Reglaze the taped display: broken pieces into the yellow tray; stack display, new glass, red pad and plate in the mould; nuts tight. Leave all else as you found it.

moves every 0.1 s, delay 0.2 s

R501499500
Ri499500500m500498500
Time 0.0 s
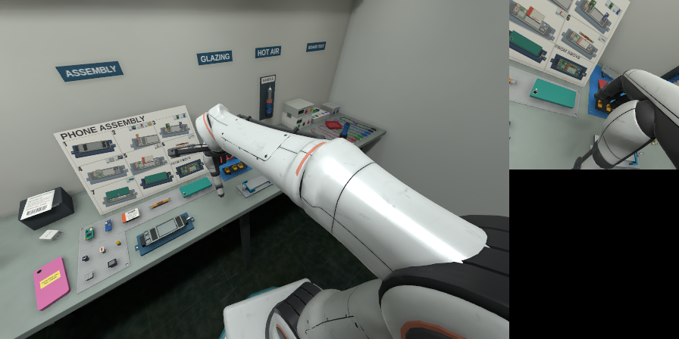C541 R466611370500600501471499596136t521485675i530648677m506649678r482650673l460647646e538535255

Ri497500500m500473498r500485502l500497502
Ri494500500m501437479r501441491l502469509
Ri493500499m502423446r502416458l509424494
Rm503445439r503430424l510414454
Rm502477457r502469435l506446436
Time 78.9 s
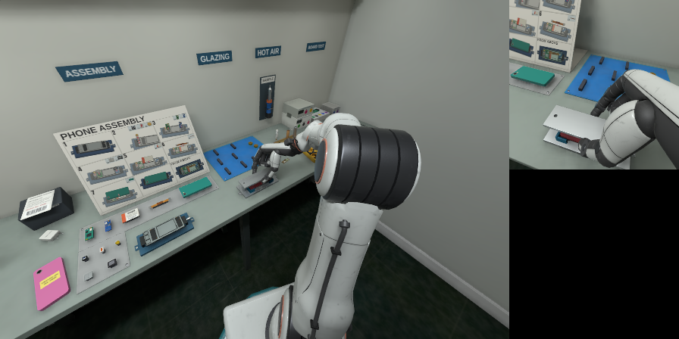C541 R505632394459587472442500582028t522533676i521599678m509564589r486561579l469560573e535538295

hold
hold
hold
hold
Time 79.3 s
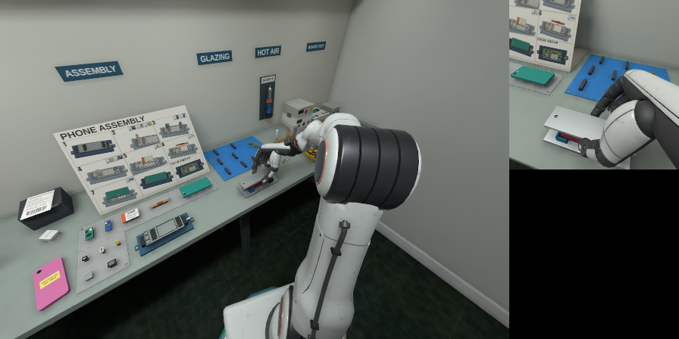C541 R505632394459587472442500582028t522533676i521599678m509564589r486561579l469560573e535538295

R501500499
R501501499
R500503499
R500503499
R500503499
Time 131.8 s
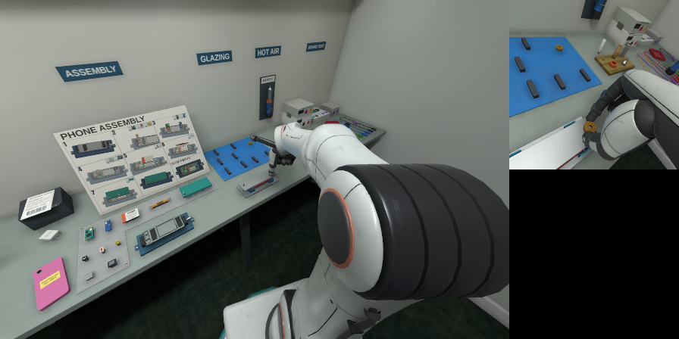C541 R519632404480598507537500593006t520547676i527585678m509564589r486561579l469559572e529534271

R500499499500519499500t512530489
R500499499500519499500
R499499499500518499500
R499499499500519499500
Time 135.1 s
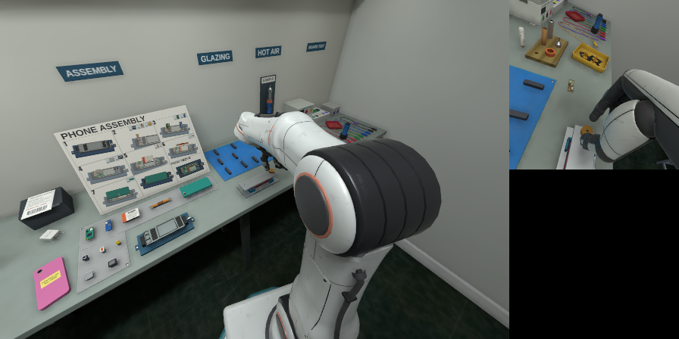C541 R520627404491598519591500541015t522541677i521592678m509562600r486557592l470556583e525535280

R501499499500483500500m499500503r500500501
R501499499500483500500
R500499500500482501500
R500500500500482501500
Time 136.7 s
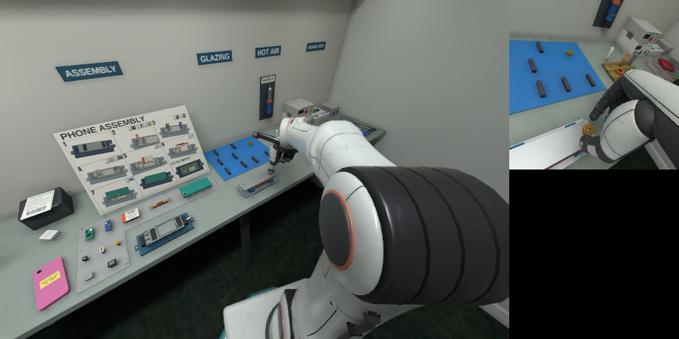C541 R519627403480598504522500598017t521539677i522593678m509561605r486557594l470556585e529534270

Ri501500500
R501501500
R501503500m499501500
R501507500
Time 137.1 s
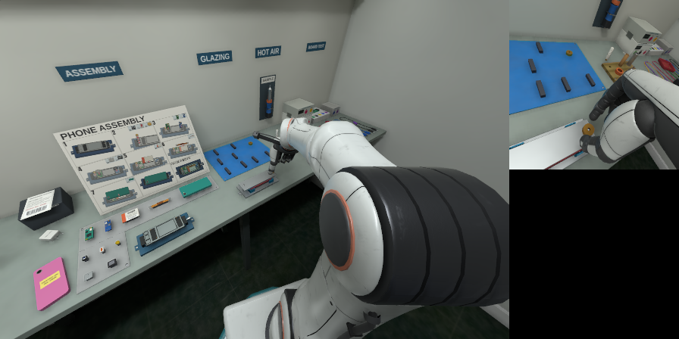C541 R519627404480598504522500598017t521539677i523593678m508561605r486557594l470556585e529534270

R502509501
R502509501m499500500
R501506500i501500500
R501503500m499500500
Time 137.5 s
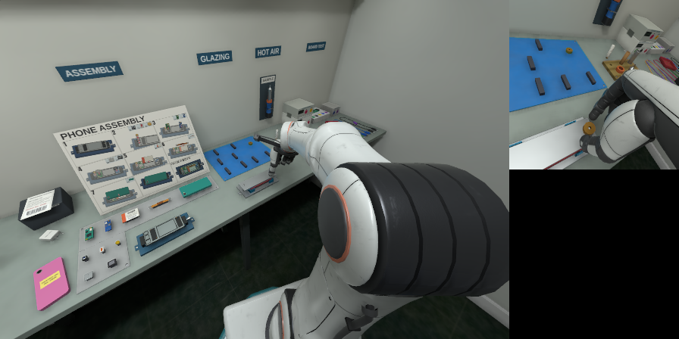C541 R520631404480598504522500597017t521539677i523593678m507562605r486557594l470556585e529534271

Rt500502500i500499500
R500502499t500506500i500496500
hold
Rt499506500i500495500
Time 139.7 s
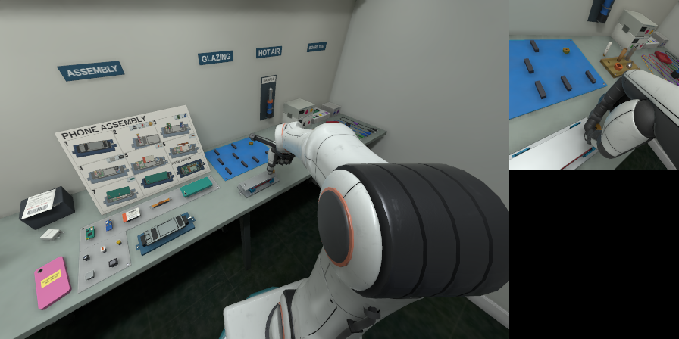C541 R518631404479598506532501595000t518552675i528562671m509562591r486558581l469559573e529534271

R510505499499514498500t508532488r499502499
R507506500499514498500t507532489i501493497
R505507501499514499500t504500501i496520508m500499504r500499503l501499503
R504507501500514499500i497515508m500498516r500496514l501496513
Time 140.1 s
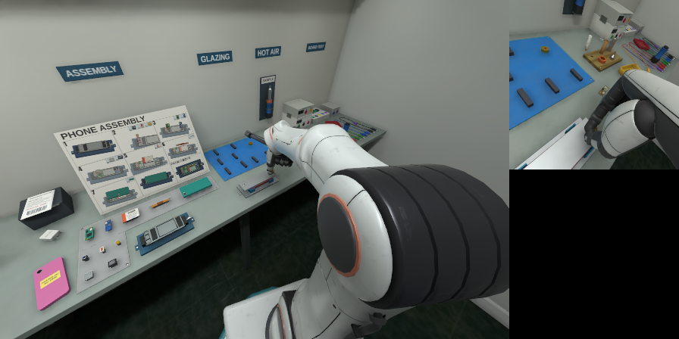C541 R519630404481598511552501586000t517550675i526561670m509564589r486560580l469559572e529534271

R503507501500514498500
R502508500500513498500t504503500i497514507
R502508500499514499500t504506499i497513506
R501509500499514499500t505511498i498512505m500500499r500501499l500501499
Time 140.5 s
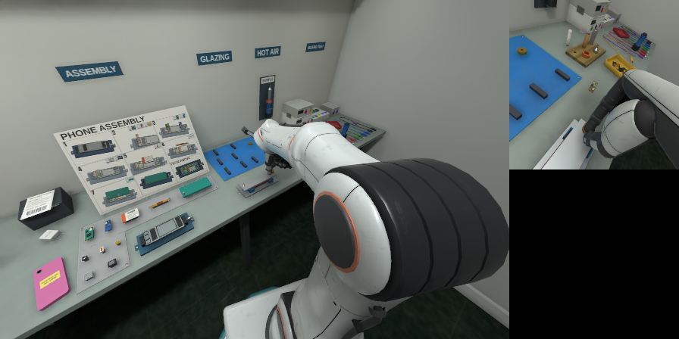C541 R519630404484598514568501573000t517547677i526561672m509561602r486557591l470555583e528534272

R500509501499514499500t505512497i498511504m500500497r500501498l501501497
R500509501500510499500t505512498r500501497
Rm500500497l501500497
Rr500500498
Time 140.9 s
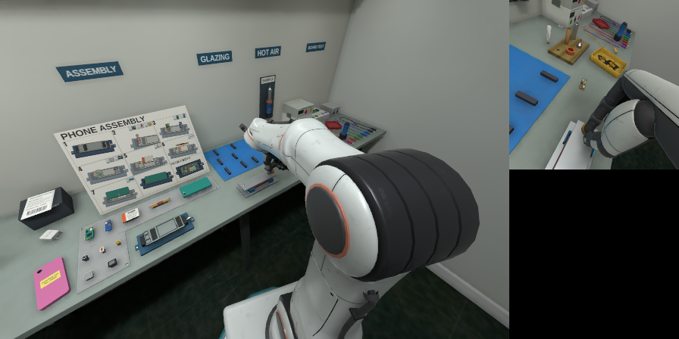C541 R520630404487598517582501558000t517548677i526561672m509562603r486558592l470556584e527534276

hold
hold
R501506502t506507498i498513505
R501501502t505499499i496522506m500500502r500500502l500500502
R501499502500497500500t505492500i496530506m500500504r500500503
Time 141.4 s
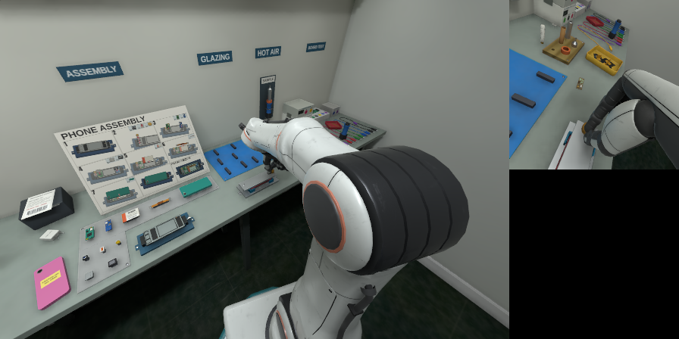C541 R520630404488598518583500555000t516549677i526562672m509562601r486558589l470556581e527534277

R501500502500492500500t504490500r500500503l500500503
R502501501500487499500i497525503m499500503r500500503
R502502501500483500500
R501499500500482501500i499504500
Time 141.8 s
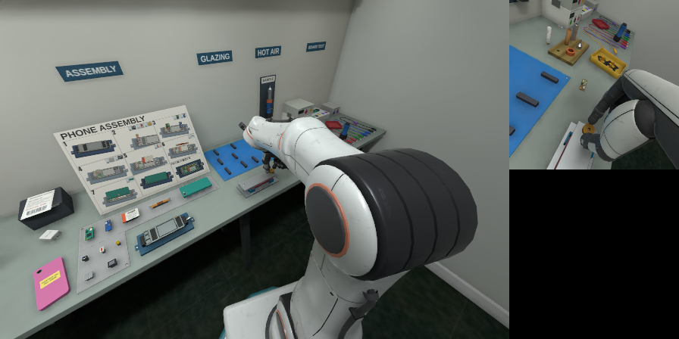C541 R519629404487598516579501562013t521541677i522588678m509562605r486557592l470556584e527534275

R502499500500482500500i500497500
R501498500501482500500
R501499500501482501500
R501499500501482501500
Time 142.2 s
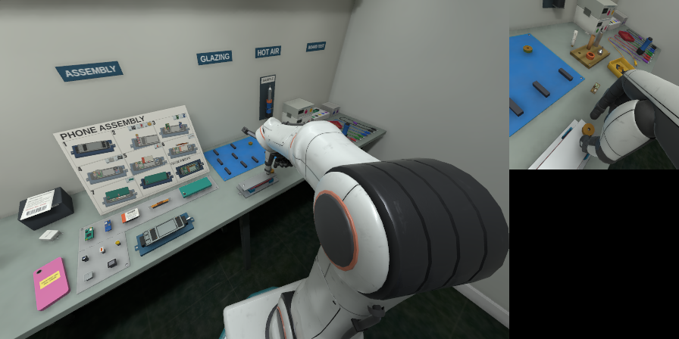C541 R520629404484598511559501581019t521539677i522596678m508562605r486557594l470556584e528534272

R501499501501482500500
R501499501500482500500
R501499501500482501500i500499500
R501499501500482501500
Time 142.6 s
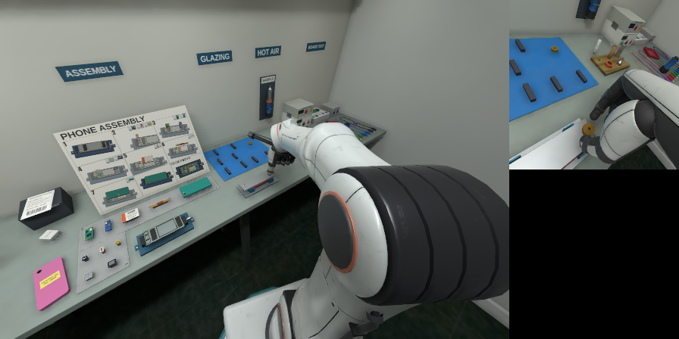C541 R520630404482598507535500594018t521539677i522595678m508562605r486557594l470556584e529534270

R500499501501482501500
R500499501501482501500
R500499501500482501500m499500500
R500500501500482501500
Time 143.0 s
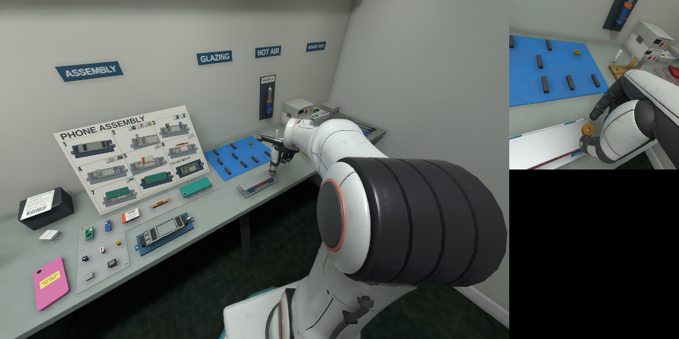C541 R520629405481598502508500600018t521539677i522595678m508562605r486557594l470556584e529534273

R500500501500482501500i501500500
R500499500500484501500
R500500501500487501500
R500504500500491501500m499500500
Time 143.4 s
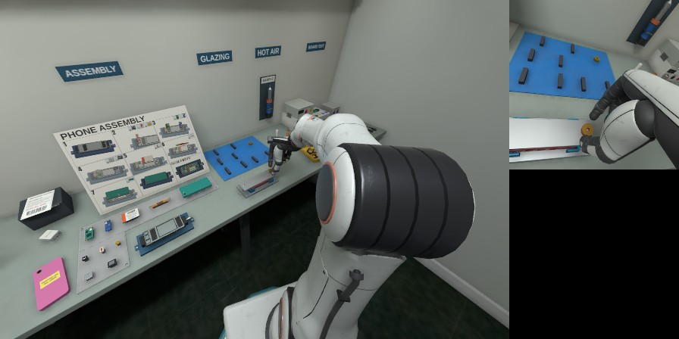C541 R520629405481598496481500598018t521539677i523594678m508561605r486557594l470556584e530534279

R500508499
R500510499
R500508499m499500500
R500505499i501500500
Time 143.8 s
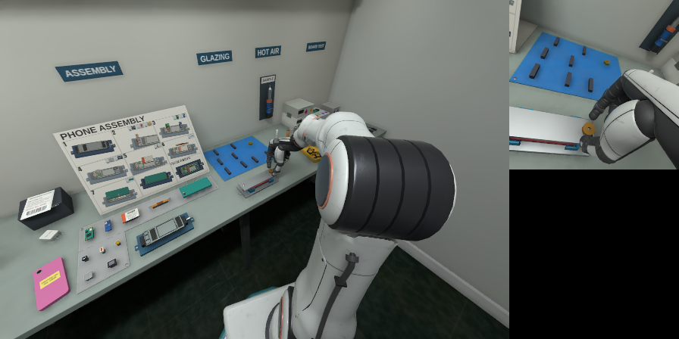C541 R520632405481598494471500596018t521539677i523594678m507562605r486557594l470556584e531535283

R500505499m499500500
Rm499500500
Rm499500500
Ri498500499m500501500
R499502498t499502500i498499499m501500500
R499499497t500513497i500488497m501500497r500500497l500500498
R499498497t502524493i503477493m501500495r500500496l501500496
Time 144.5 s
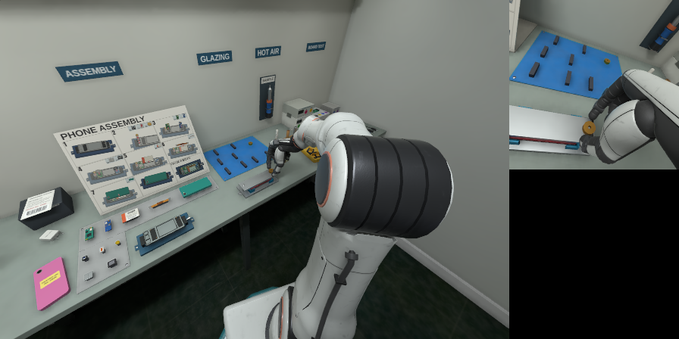C541 R520632405481598494471501596018t522539676i524594678m506562605r486557594l470556584e531535284

R499498498t503529490i504471490m501500495r500500496
Rt503527491i502472490m501500495r500500496l501501496
Rt504525492i501475491m501500496r500500496l501501497
Rt504522493i500477492m501500496r500501496l501501497
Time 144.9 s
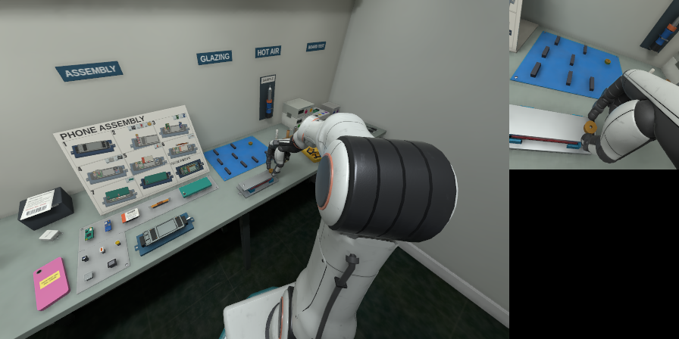C541 R519632404481598494471500596013t520542676i526592678m508562600r486557590l470556581e531535283

R501497500t504518495i500481494m501500496r500501496l500501497
R501496499t504515496i500484495m501500496r500501496l500501497
Rt504513497i500486496m500500496r500501496l500501497
R502496500t504511497i500488496m500500496r499501496l500501497
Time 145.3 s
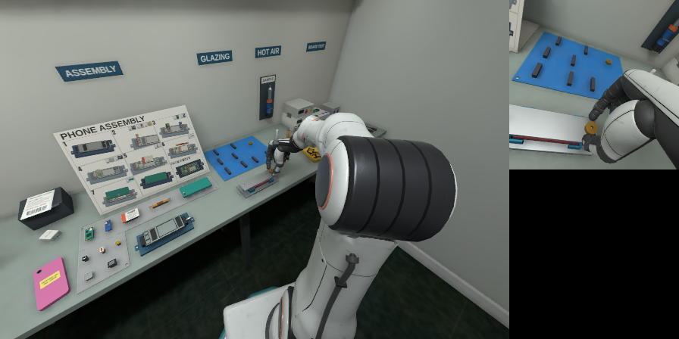C541 R519632404481598493470500595014t518542676i523592678m509562595r486558585l470558576e531535283

Rt504510498i500489497m500501497r499501497
Rt504510498m500502498r499502498l500501498
hold
Rt500503499i500497499m499500500r500501500l501500500
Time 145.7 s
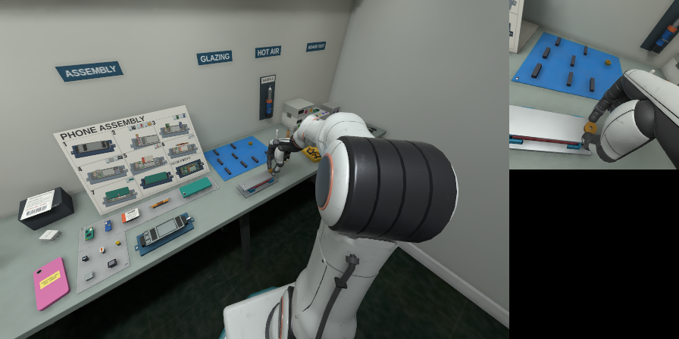C541 R519632404481598494470500595009t520545675i523587676m509563590r486559580l469559573e531535283

Rt499499500i500500499m500499501r500499501l500499501
Rt499498500i500501500
Ri500501500
hold
Rt502499501i499506502m500499508r500499506l501498506
Rt502500501m499499515r500498513l502497511
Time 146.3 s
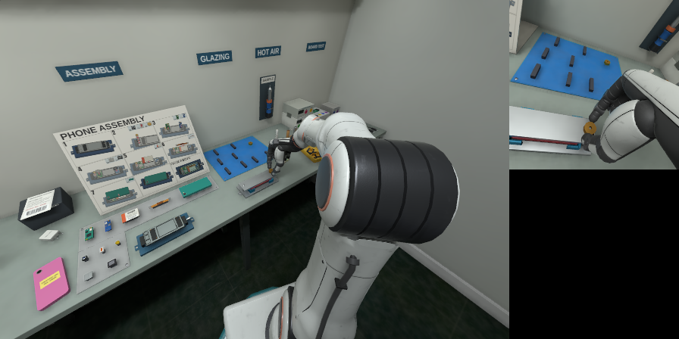C541 R519631404481598494471500596012t520543676i523588676m509563590r486559581l468559573e531535283

Rt502504499i499500500m500500512r500499510l501498509
Rt501500500i499498500m500501507r500500507l501499506
Rt500503500i500498500r500500502l500500501
Rt500506499i500495499m500500498r500500498l501500498
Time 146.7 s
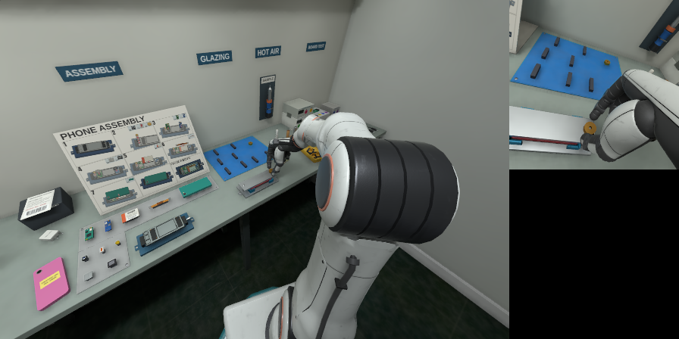C541 R519631404481598494471500596013t521543676i522594678m509561603r486557592l470556583e531535283

Rt500510498i501491498m500500495r500500496l501501496
Rt500497500i500500501m499500501r500500501l500500501
hold
Rt500496501i499503501
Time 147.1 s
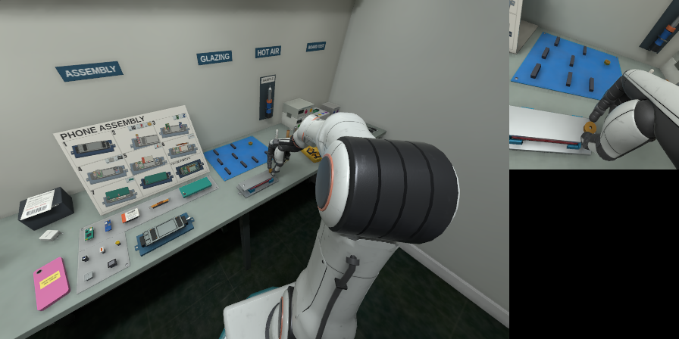C541 R519631404481598494471500596009t522545676i522588677m509562602r486557591l470556582e531535283

Rm500500502
R501500499500499501500t499500500
R501501499t500501500
Ri500499500
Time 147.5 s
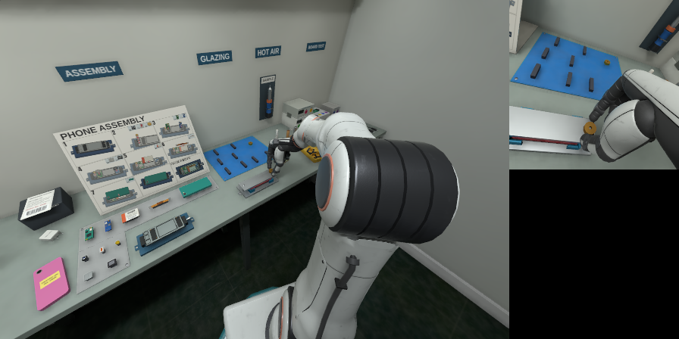C541 R519631404481598494471500596014t521541677i522592678m509562605r486557594l469556585e531535283

Rm499500500
Rt500505500i501495500
Rt500506500i501494500
Rt500506500i501493500
Rt500503499i500497499
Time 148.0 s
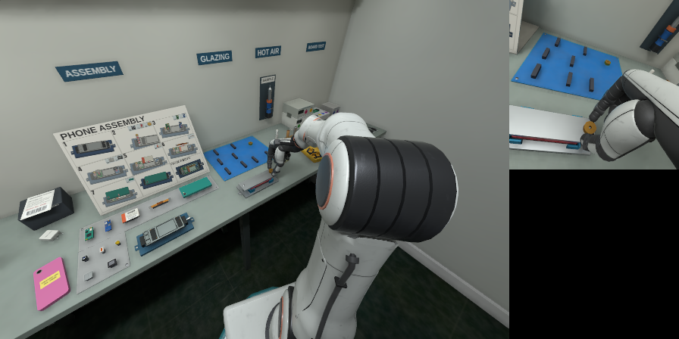C541 R519632404480598494470500595012t521543677i522591679m508561605r486557594l469556585e531535283

Rt501515495i502485495m500500497r500500498l501500498
R500501500t502527491i504474490m500500495r500500496l501501496
Rt504534487i506468487r500500496
Ri505469487m501500495r500500496l501501496
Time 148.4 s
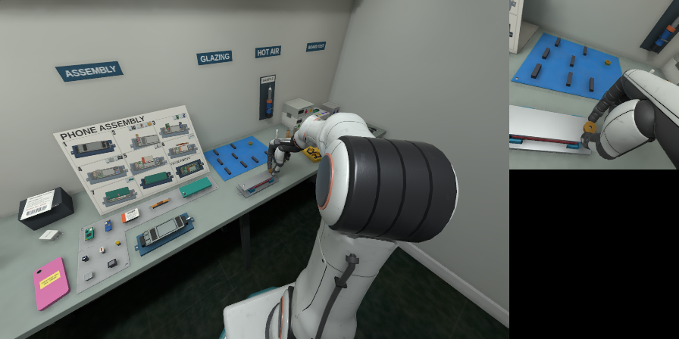C541 R519632404480598494470500595008t521545677i523587678m508562604r486557593l470556583e531535283

Rt504533488m501500496r500500496l501501497
Ri495471487m501500496r500501496l501501497
Rt507532488m500500496r500501496l500501497
R502500500501501500500i502471488m500500496r500501496l500501497
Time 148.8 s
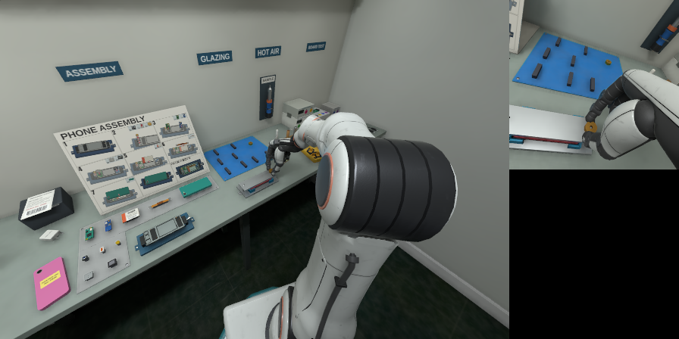C541 R519632404480598493470500595005t519547676i528584678m509562598r486557587l470557579e531535283

R504500500501505500500m500500496r500501496l500501497
R503500499501508500500m500500496r500501496l500501497
R502500499500509499500
R502500500500510499500m500501497r499502498l500501498
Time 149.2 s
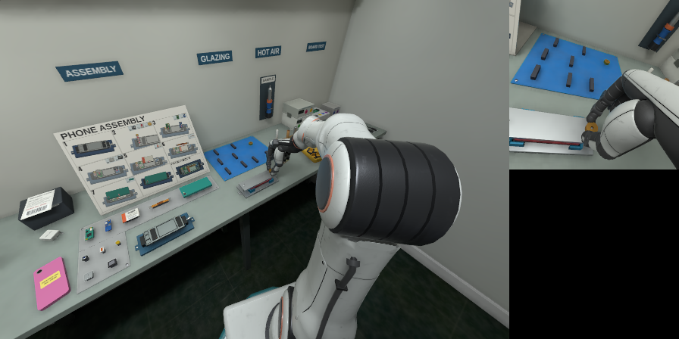C541 R519632404479598495474500597004t522547676i527584678m509562593r486558583l470559575e531535282

R502500500500510499500
R502500500501509500500t508531488i500471487m500502498r499502499
hold
hold
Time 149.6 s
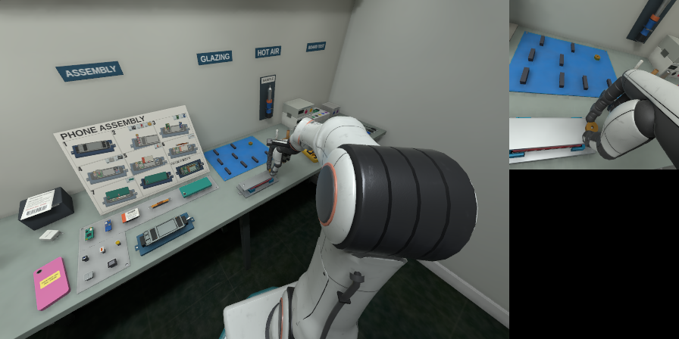C541 R519632404479598497488500599004t519548676i528584678m509563589r486560580l469560572e530534278

R503500501500501499500
Rt511531489i502471488r500501499
hold
hold
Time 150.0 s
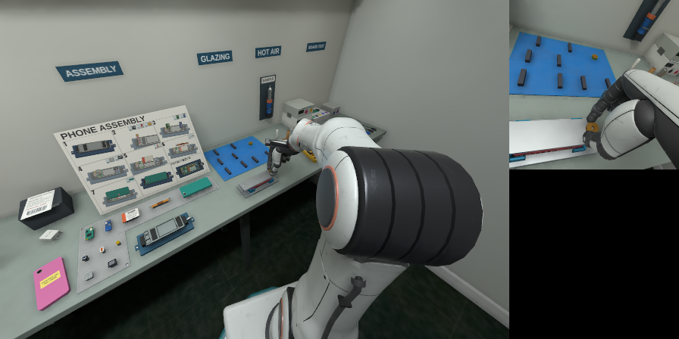C541 R519632404479598498490500600005t519548676i526584678m509564588r486561580l469560572e530534277

R503500500500504499500
R503500500500507499500
R503500500501508499500t511532488
R503500500501509499500
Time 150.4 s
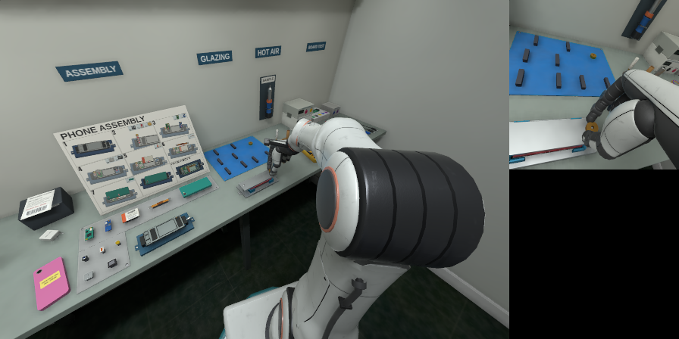C541 R519632404479598498494500600005t520548676i527584678m509564588r486561579l469560572e530534277

R503500499500509499500
R504500500500508499500
Rt498520492i501471487
Rt491508497i501473488
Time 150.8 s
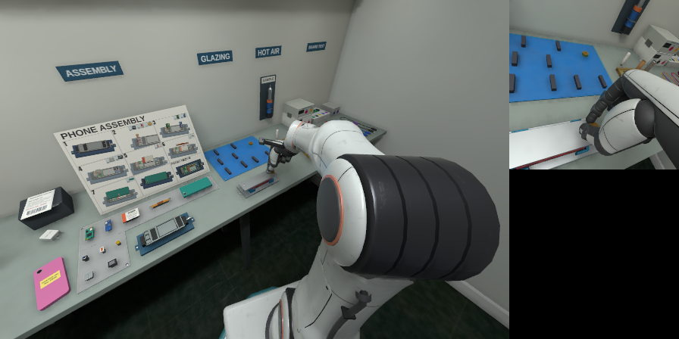C541 R518631404479598502506500600000t534566671i527581677m509564588r486561579l469560572e529534274

hold
Rt491508497
R506498497t493506498i502474489m500500501
R506493498t491495502i501486494m500500503r500499502l501499502
R506488499t489477506i499504499m500498511r500498505l501498506
